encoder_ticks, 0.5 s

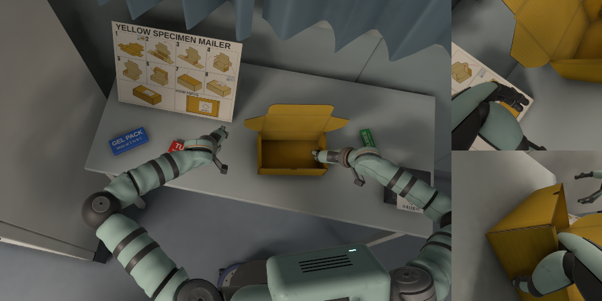R joints 41 60 -49 103 80 -43 -36, 520 -193 822, 47 -5 -88, 15 99 2, 6, tips 13 30 104, 17 48 105, 3 49 104. L joints 83 66 -84 109 73 -51 61, 536 156 920, 1 -1 -100, -88 47 -1, 71, tips 12 2 104, 18 -81 105, 3 -81 105. Torso joints 240. Base. Camera 94 169 2070, 35 -3 -94, -7 -100 0
2520,2725,1488,3218,2960,1564,1633,6,13,30,104,17,48,105,3,49,104,2992,2797,1093,3286,2884,1464,2744,71,12,2,104,18,-81,105,3,-81,105,240,0,0,2048

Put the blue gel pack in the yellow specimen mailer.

2519,2723,1487,3214,2959,1566,1631,0,16,38,102,17,45,104,4,46,102,2957,2895,1084,3211,2886,1479,2797,73,12,4,104,18,-82,105,3,-81,105,241,0,0,2048
